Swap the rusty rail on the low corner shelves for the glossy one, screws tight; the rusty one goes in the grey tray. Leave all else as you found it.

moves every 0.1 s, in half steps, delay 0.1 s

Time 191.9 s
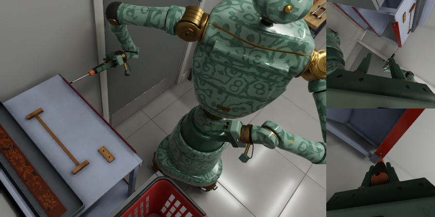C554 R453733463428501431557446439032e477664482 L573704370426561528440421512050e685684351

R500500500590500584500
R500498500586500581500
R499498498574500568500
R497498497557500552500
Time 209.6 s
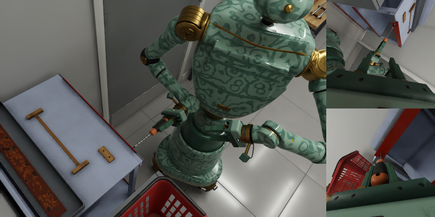C554 R528733389430498429452575546032e516714476 L573703371426561528440421512050e685684351

R489498491413500411500e525502520
R489498493413502411500e522502518
R489498493413502411500e522502517
R489498493413502409500e522500517
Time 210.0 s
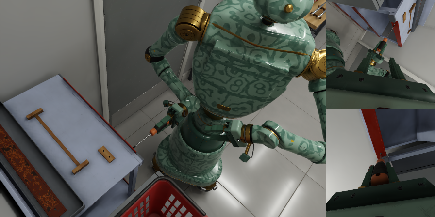C554 R528733389429500429511599488031e521714481 L573703371426561528440421512050e685684351

R489498493416502414500e519500515
R489498493446502445500e511500509
R489500493479500479500
hold
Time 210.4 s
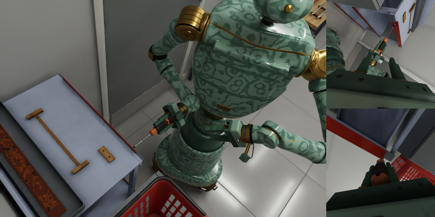C554 R528733389429501429553568448031e525714484 L573703371426561528440421512050e685684351

hold
R499500498
R508498506506502505500
R509498508535500535500
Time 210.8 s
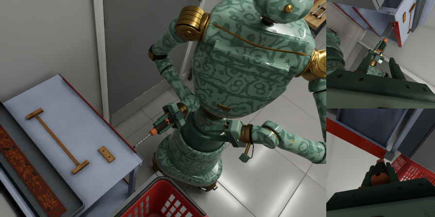C554 R528733389429501429553567448031e526714485 L573704370426561528440421512050e685684351

R506498505568498568500
R502500501583498584500e475500480
R500500500586498587500
R499500498589500588500
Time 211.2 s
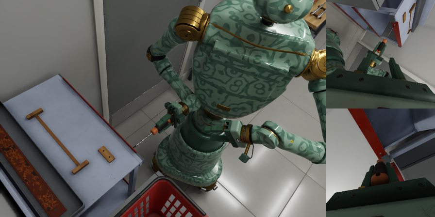C554 R529733390430501429513599488031e523714483 L573704370426561528440421512050e685684351

R500500500589500588500e476500476
R500500500586498585500
R500500500586498587500
R500498500586498587500
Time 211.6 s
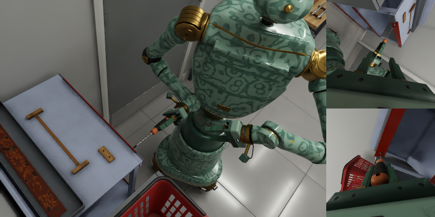C554 R529733390430501429453575547031e518714478 L573704370426561528440421512050e685684351

R501498502586498587500e473496472
R500498500586498587500
R498500501586498587500
R498500501586498587500
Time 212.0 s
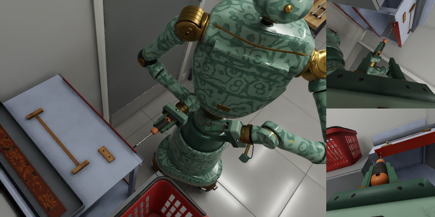C554 R529733390430500429429495570031e513713473 L573704370426561528440421512050e685684351

R500498500589498588500e478496469
R500498500588500587500
R500498500586500585500
R500498500586498587500
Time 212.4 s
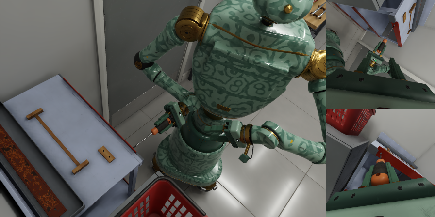C554 R529733390430502429457419540031e509712467 L573704370426561528440421512050e685684351

R501498502589498588500
R500498500588498587500e481492464
R500498500583498584500
R498498499571498571500
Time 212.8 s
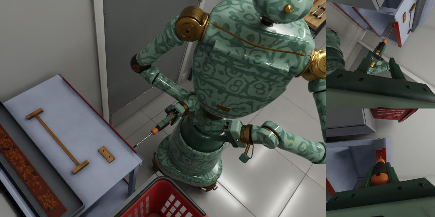C554 R529733390430502429517403480031e506711461 L573703370426561528440421512050e685684351

R495500497553500553500
R491498492530500531500
R491500490507500508500
R494500493482500482500
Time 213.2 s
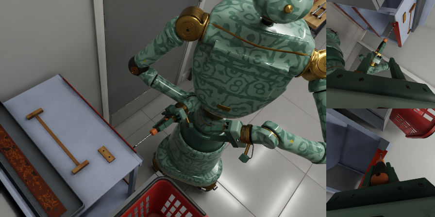C554 R528733389430502429546425452031e503710456 L573704370426561528440421512050e685684351

R494500495461502459500
R494500495438502437500
R494500495420502421500
R494500495413502411500
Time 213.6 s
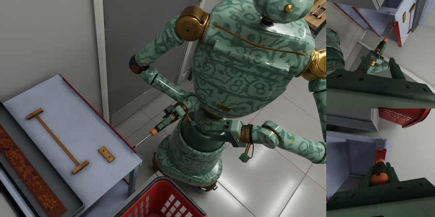C554 R527733389430501428518403481031e504710459 L573703370426561528440421512050e685684351

R497500497411502412500e514506527
R497500497413504411500
R497500497411504410500
R497502497411502410500
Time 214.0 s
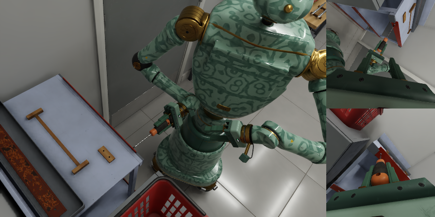C554 R528733389430501428457419541031e507711465 L573704370426561528440421512050e685684351

R495502497413502411500e518506526
R497500497413502409500
R497500497412502407500
R497500497413502409500e522504525
